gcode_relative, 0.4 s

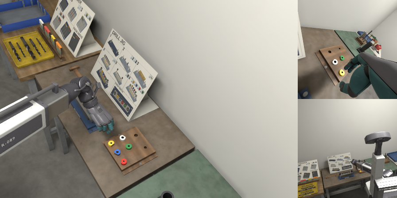R 590 196 106, -1 1 -100, 48 -88 -1, 36, tips 15 22 122, 24 73 123, 6 73 123, -8 32 78, -18 32 70. Base. Camera 361 -523 1093, 36 59 -72, 89 -44 9

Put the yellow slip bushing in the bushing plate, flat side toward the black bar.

G91 G1 X6.2 Y-32.6 Z-36.2 A0.0 B-0.2 C0.5 S36.2
